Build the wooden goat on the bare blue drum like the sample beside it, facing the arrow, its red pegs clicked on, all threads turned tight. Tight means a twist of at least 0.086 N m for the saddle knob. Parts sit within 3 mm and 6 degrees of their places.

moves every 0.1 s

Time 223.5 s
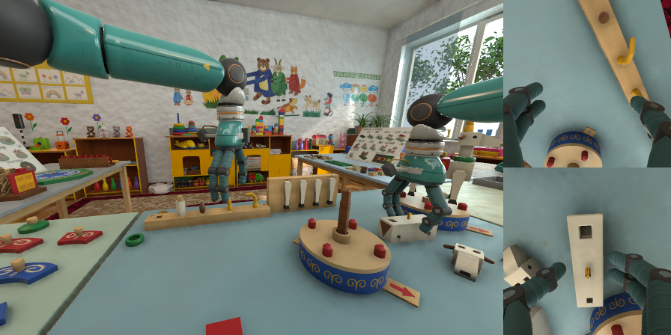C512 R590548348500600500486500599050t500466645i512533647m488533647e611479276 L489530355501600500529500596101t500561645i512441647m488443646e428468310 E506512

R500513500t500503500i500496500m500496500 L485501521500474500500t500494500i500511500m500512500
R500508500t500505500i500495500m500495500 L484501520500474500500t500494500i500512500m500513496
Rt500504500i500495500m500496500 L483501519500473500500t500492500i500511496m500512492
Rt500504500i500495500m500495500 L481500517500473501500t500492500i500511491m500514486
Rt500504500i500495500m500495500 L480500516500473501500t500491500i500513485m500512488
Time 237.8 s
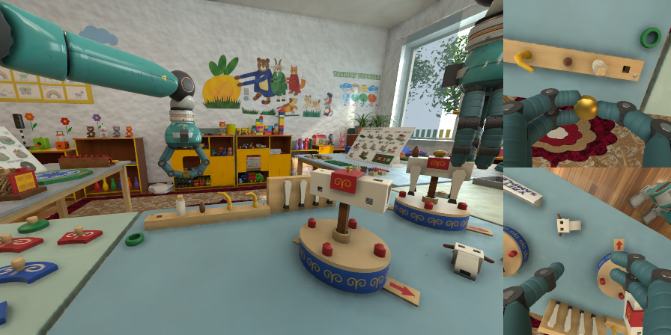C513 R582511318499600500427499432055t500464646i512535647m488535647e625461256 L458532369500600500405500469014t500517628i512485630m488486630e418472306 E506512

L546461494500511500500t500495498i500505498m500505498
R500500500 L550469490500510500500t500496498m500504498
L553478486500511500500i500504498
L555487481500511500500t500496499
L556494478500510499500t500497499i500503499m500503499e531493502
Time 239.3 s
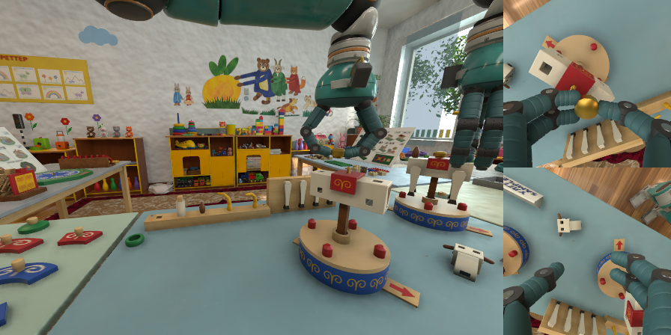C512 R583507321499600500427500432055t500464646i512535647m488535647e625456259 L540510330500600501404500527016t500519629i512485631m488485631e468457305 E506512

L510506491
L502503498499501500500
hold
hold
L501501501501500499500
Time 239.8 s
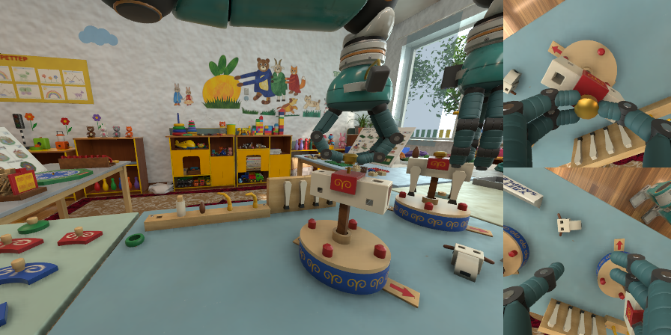C512 R583507321499600500427500432055t500464646i512535647m488535647e625456259 L542511327500600500404500529016t500519629i512485631m488485631e470458305 E506512

L501503501501500498500
L500502501
L499501501
L500503501
L500506500
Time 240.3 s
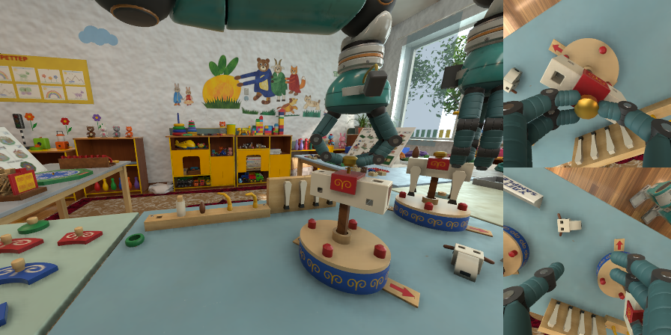C512 R583507321499600500427500432055t500464646i512535647m488535647e625456259 L543513328502600501404502529016t500519629i512485631m488485631e469459305 E506512

L500506500
L500506500
hold
hold
hold
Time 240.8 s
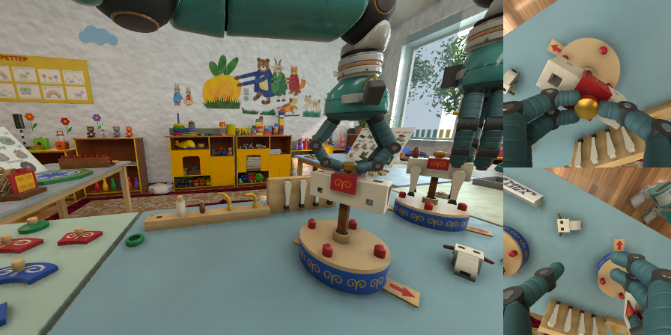C512 R583507321499600500427500432055t500464646i512535647m488535647e625456259 L543515328502600501404502529016t500519629i512485630m488485631e469460305 E506512

L500501500500524501500
L501501500500547502500
L501500500500554502500
L501500500500555501500
L500501500500556500500
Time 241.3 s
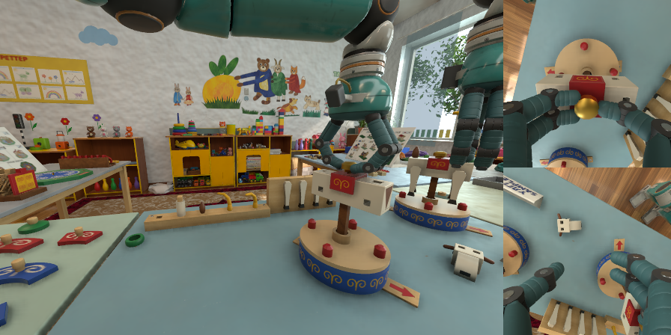C512 R583507321499600500427500432055t500464646i512535647m488535647e625456259 L543515328500600501451500587016t500519630i512485630m488486630e471460305 E506512

L500500500500555500500
L501500500500555500500
L501500500500556500500
L500500499500556500500
L500500499500555500500
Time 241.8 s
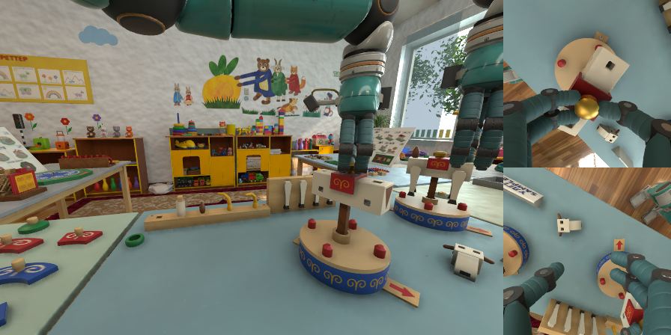C512 R582507321499600500427500432055t500464646i512535647m488535647e625456259 L543515328501600500552500585016t500519630i512485630m488486630e471461305 E506512

L500500500501555500500
L501500500501555500500
L500500500500555500500
L500500499500556500500
L500500500500556500500
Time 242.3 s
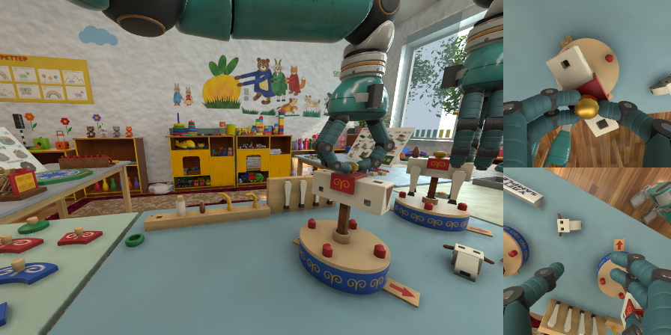C512 R583507321499600500427500432055t500464646i512535647m488535647e625456259 L543515327500600500600500497016t500519630i512485630m488486630e471461305 E506512

L500500500500555500500
L500500499500555500500
L500500499500556500500
L499500500500556500500
L499500500500555500500
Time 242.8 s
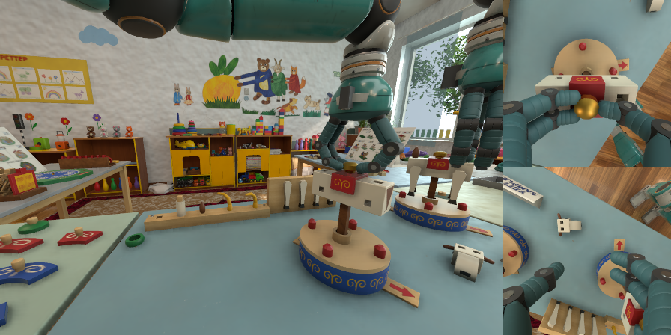C512 R583507321499600500427500432055t500464646i512535647m488535647e625456259 L543515327500600500546500411016t500519630i512485630m488486630e471461305 E506512

L500500500500555500500
L500500500500555500500
L500500500500555500500
L499500500500556500500
L499500501500556500500
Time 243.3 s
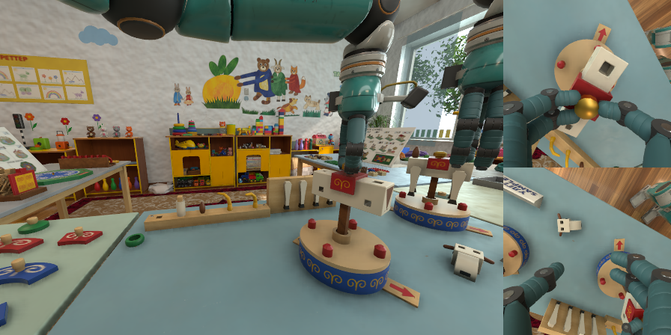C512 R583507321499600500427500432055t500464646i512535647m488535647e625456259 L543515327500600500446501416016t500519630i512485631m488486630e471462305 E506512

L500500501500551500500
L500500500500532500500
hold
L500500500500502500500
hold
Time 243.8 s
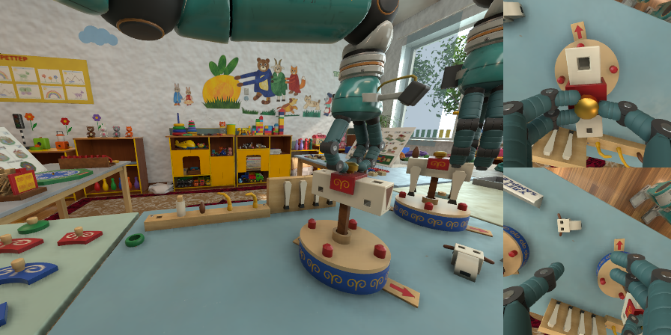C512 R583507321499600500427500432055t500464646i512535647m488535647e625456259 L543515328501600500412501452016t500519630i512485631m488486630e470462305 E506512

hold
Lt500497499i500502499m500501500
Lt500499500i500501500
Lt500501500i500499500m500499500
Lt500502500i500498500m500498500
Lt500504500i500496500m500496500
Lt500505500i500495500m500495500
Li500494500m500493500
Lt500501500m500495500
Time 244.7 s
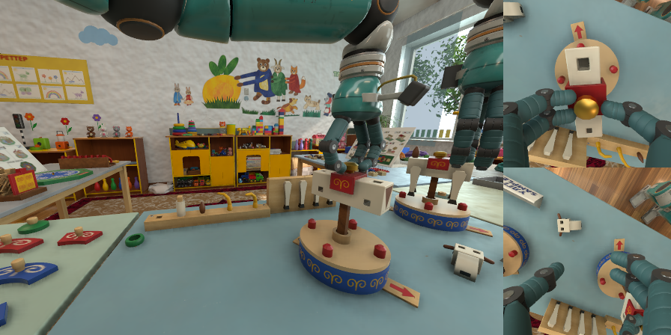C512 R583507321499600500427500432055t500464646i512535647m488535647e625456259 L543515328501600500412501452027t500524630i512480631m488480631e471462305 E506512

Li500498500m500497500
hold
L500500500500496500500
L500500500500476500500
L500500500500454500500
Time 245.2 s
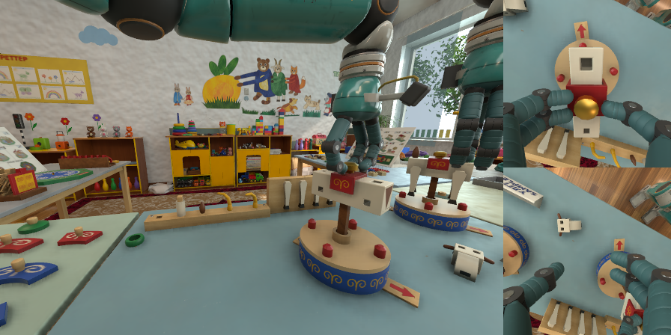C512 R583507321499600500427500432055t500464646i512535647m488535647e625456259 L543515328500600500421501439029t500524630i512478631m488477631e471462305 E506512

L500500500500445500500
L500500500500443500500
L500500500500443500500
L500500500500443500500
L500500500500443500500
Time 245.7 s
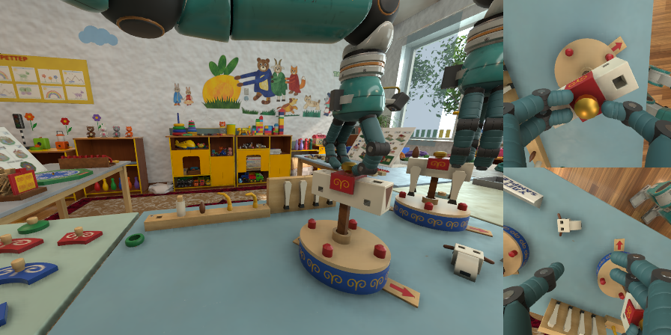C512 R583507321499600500427500432055t500464646i512535647m488535647e625456259 L543515328500600500515500401029t500524630i512478631m488477631e471461305 E506512

L501500500500443500500
L501500500500443499500
L500499500500443499500
L500500500500443500500
L500500500500443500500
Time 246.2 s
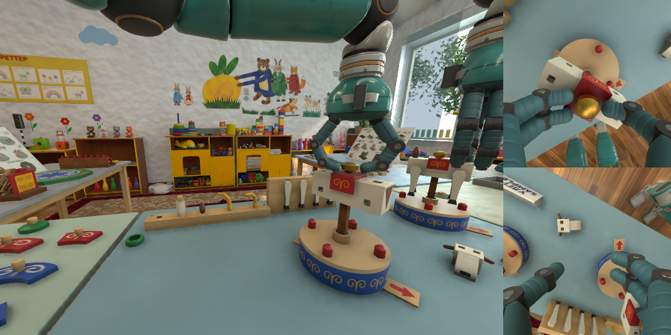C512 R582507321499600500427500432055t500464646i512535647m488535647e625456259 L543515328501600500595499468029t500524630i512478631m488477631e471461305 E506512

L500500500500443500500
L500500500500442500500
L501500500500442500500
L501500500500443500500
L500500500500443500500e500503500
